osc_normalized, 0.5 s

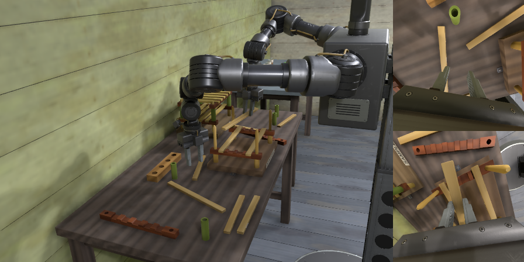R 491 -156 185, 11 -2 -99, -98 16 -12, 21. L 561 257 118, -1 0 -100, -52 -86 1, 42. Base. Camera -25 1315 715, 44 -82 -37, -89 -45 -6

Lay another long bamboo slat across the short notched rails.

[0.055, 0.196, -0.408, 0.001, -0.027, 0.338, 1.00, 0.190, 0.255, -0.370, 0.003, -0.011, 0.283, 0.23, 0.000, 0.000, 0.000]
